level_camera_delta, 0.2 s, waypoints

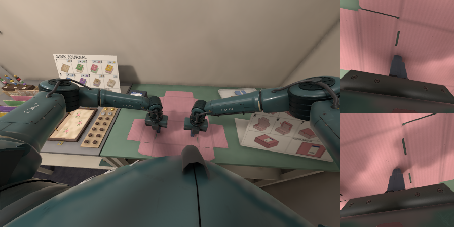R 124 562 324, -1 100 0, 99 1 -11, 0. L -69 562 347, 0 100 0, 99 0 -12, 0. Base. Head 9 50. Camera 577, 0 76 65, 100 0 0

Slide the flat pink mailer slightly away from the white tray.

R522487515499500500500 L477486523499499501500 B500500500
